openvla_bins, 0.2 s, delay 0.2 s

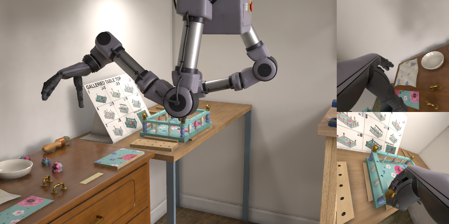R 64 31 2023, 0 98 22, -30 -21 93, 18, tips 15 30 124, 22 63 126, 5 63 124, -12 42 56, -28 40 51. L -343 -37 1433, -20 98 -6, 96 21 18, 96, tips 15 12 123, 26 -105 124, 5 -106 125, -16 -106 122, -40 -102 103. Base. Camera 604, -1 -97 -23

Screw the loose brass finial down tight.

128 128 128 129 205 147 8 128 128 128 128 128 128 128 128 128 128 128 128 128 128 128 128 128 128 128 128 128 255 128 128 128 128 128 128 128 128 128 128 128 128 128 128 128 128 128 128
